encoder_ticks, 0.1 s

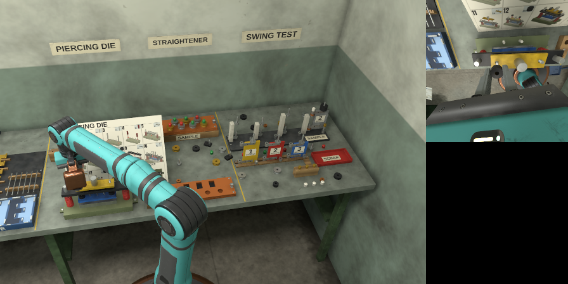R joints -43 -13 109 0 84 -152, 396 313 192, 0 0 -100, 25 -97 0, 25. Base. Camera -685 -33 1300, 74 -12 -67, -13 -99 3
1559,1895,3293,2048,3000,324,25,0,0,2048

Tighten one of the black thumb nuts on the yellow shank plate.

1558,1894,3297,2049,2996,326,12,0,0,2048
